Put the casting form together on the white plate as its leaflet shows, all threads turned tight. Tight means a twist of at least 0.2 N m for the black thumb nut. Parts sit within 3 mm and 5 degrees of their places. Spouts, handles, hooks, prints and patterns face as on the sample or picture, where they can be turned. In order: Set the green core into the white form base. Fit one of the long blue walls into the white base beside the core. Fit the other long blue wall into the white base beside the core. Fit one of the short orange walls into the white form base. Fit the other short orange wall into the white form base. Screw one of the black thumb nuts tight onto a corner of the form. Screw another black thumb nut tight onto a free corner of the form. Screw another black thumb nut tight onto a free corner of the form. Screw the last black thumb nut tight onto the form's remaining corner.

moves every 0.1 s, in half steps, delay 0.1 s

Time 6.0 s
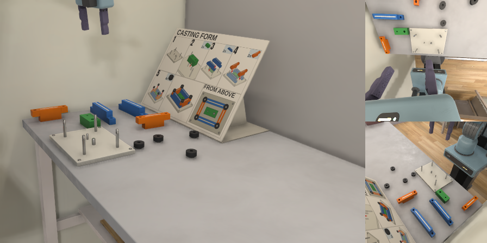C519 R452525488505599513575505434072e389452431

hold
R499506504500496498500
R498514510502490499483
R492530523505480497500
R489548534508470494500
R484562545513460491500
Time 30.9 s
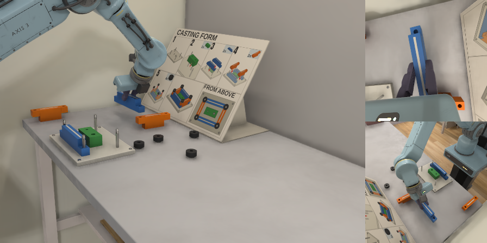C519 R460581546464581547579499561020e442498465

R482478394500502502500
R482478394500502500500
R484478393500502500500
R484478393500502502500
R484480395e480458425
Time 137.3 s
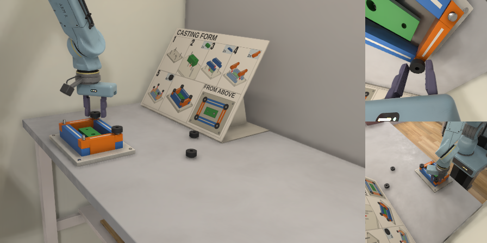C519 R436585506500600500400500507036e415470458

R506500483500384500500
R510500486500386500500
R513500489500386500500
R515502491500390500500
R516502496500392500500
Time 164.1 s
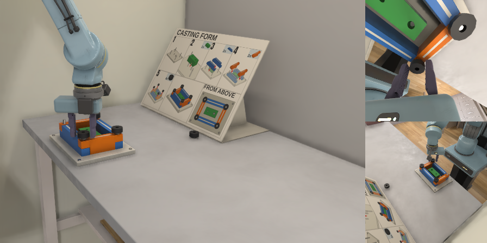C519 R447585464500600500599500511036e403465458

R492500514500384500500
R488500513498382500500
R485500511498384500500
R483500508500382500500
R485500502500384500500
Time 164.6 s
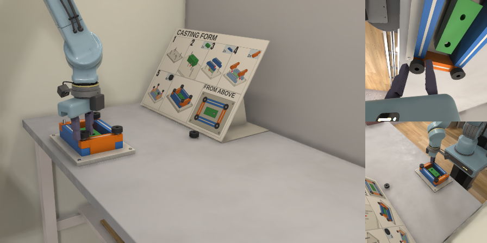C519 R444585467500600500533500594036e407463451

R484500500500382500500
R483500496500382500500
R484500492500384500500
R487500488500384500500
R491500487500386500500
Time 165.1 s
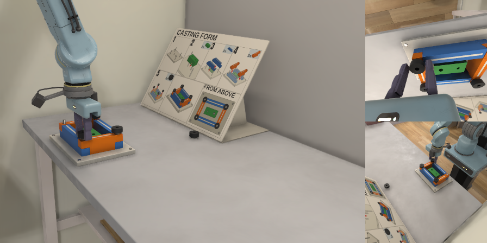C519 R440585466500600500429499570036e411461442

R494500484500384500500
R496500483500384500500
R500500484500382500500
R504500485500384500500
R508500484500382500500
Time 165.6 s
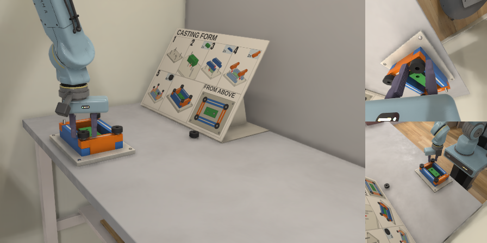C519 R439584462500600500406500467036e415461433

R510500484500382500500
R513500489500384500500
R516500494500384500500
R515502498500388500500
R515502500500396500500
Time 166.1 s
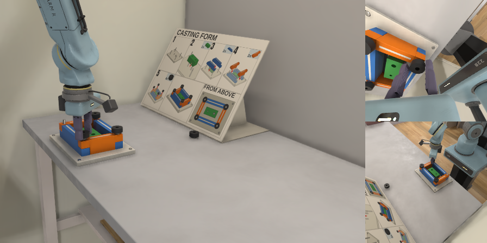C519 R442584459500600500488500401036e422463423

R511500505501418502500
R506500508500442502500
R503500505500474500500
R501500502500494500464
hold
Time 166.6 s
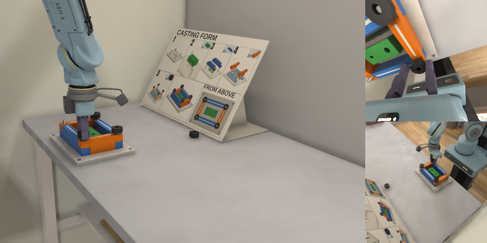C519 R444584460500600500543500409036e428466417

hold
hold
hold
hold
R498500500500510500500
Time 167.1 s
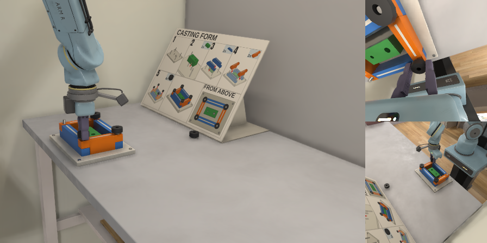C519 R444584460499600500542500409027e428466417

R496500499500532500500
R492500498500560500500
R490500499500586500500
R487500501500606500500
R486500505500614498500
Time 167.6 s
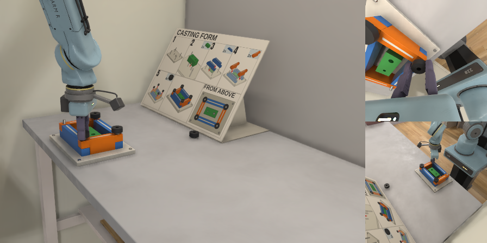C519 R442584460499600500490500401027e425464421

R488500507500616500500
R489500510500616500500
R493500513498616500500
R495500513498616500500
R498500516498620500500
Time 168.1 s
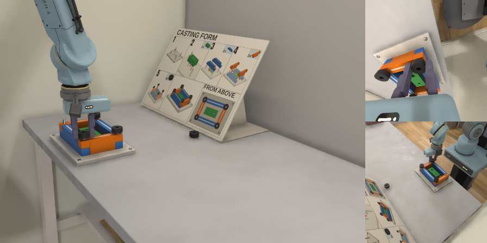C519 R439585462500600500406500465027e418461431

R500500515500618500500
R504500516500618500500
R507500512500616500500
R510500511500618500500
R512500509500618502500
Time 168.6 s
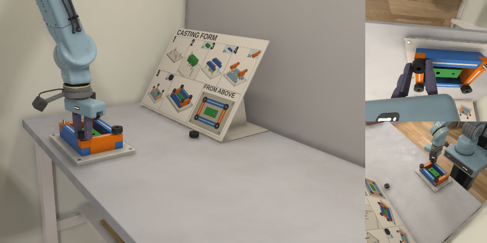C519 R440585466500600501428500569027e412461440

R514500508500618500500
R515500504500616500500
R515500500500618500500
R515500498500616500500
R514500493500618500500
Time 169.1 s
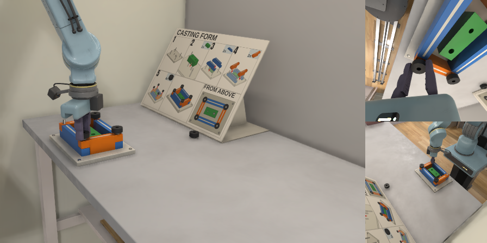C519 R443585467500600500531500595027e408462449

R513500491502618500500
R509500490502616500500
R507500487502616500500
R503500486502616500500
R500500485502618500500
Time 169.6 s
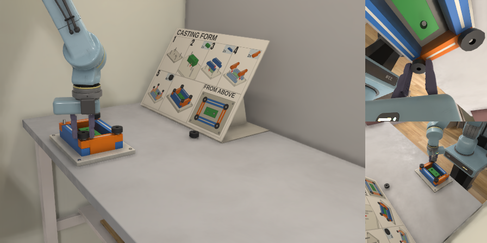C519 R446585464500600500599500513027e404464457

R497500487500618500500
R495500488500618500500
R492500490502608500500
R493500494502586499500
R495500497500560498500
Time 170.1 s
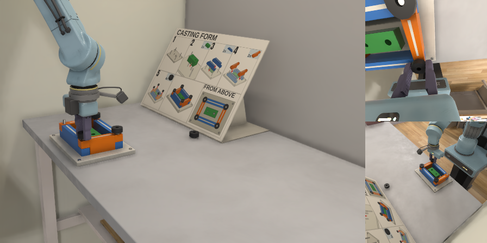C519 R445585461499600500559500420027e398468467

R496498499500532498500
hold
hold
R500498500500498498510
R500498500500498498508
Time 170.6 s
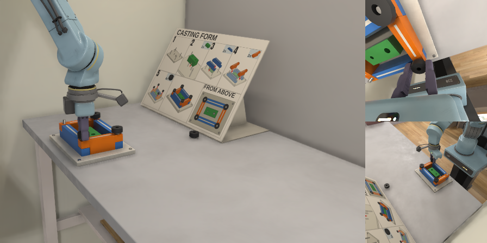C519 R444585460499600500542500409027e395469470

hold
R500500502
R501500502500492500500
R506500500500470500500
R510500501500444500500
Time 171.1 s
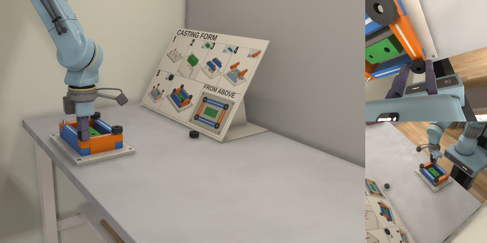C519 R444585460500600500547500412035e395469470

R511500505500412502500
R510500511500390502500
R509500515500384500500
R504498517500384500500
R499500518500382500500
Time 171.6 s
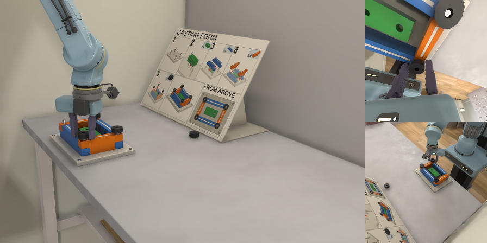C519 R447585463500600500599500484035e402466461

R496500515500382500500
R494500515500382500500
R490500514500382500500
R487500511500384500500
R484500506500384500500
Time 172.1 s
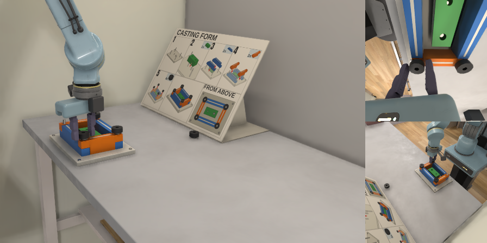C519 R445585467500600500557500582035e406463453

R483500504500384500500
R483500502498384500500
R484500498498382500500
R484500492500384500500
R487500488500384500500
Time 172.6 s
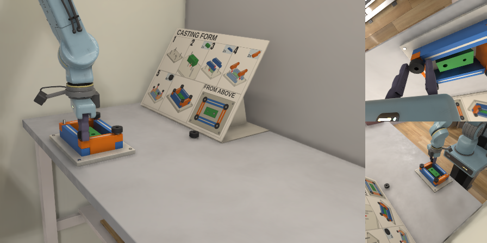C519 R440585467500600500450500587035e410462445

R489500487500384500500
R491500485500382502500
R496500483500384500500
R500500484500384500500
R502500484500384500500
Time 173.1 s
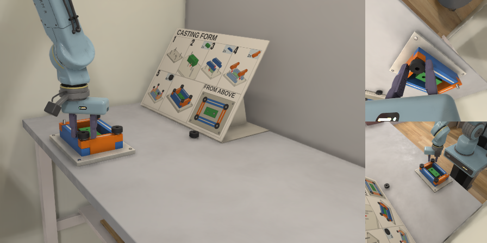C519 R438585463500600500400500493035e414461436

R506500483500382500500
R510500484500384500500
R513500489500382500500
R516500494500384500500
R517500496500386502500
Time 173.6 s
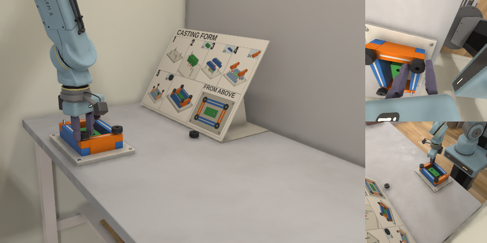C519 R441585460500600500462500407035e420462426

R517500498500392502500
R512502503502412500500
R506500508502436500500
R502500507500468500500
R501500502500492500465
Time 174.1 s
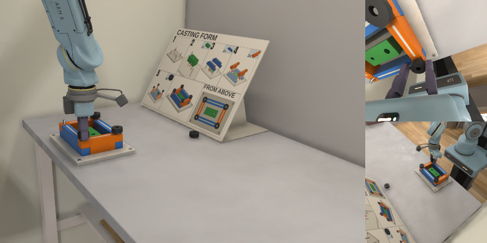C519 R444585460500600500541500409035e428466418

hold
hold
hold
hold
hold
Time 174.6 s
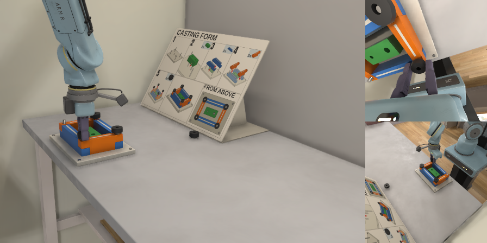C519 R444585460500600500542500409028e428466418

R500500502500506500500
R498500500500528500500
R494500499500554500500
R492500500500582500500
R487500501500604500500
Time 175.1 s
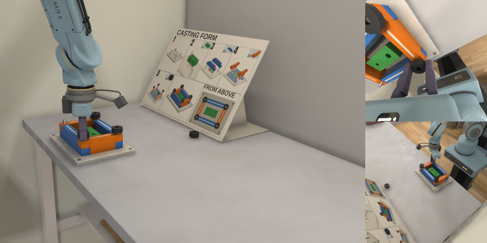C519 R443585460500600500504500400028e425464421

R488500505500612500500
R488500507500616500500
R489500510500618500500
R493500513500618500500
R495500513500618500500
